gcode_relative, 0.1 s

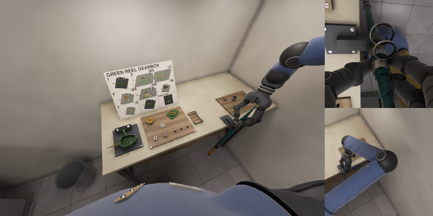R 468 -457 80, -30 29 -91, -90 -39 18, 15, tips 0 -22 177, 15 21 178, -15 10 178. Base. Camera 132 -9 591, 66 -1 -75, -2 -100 -1

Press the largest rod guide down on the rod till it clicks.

G91 G1 X0.0 Y0.0 Z0.0 A0.0 B0.0 C0.0 S0.0
M100 (thumb) 0.0 12.2 -6.1
M100 (index) 0.0 -9.9 -3.9
M100 (middle) 0.0 -9.7 -4.2
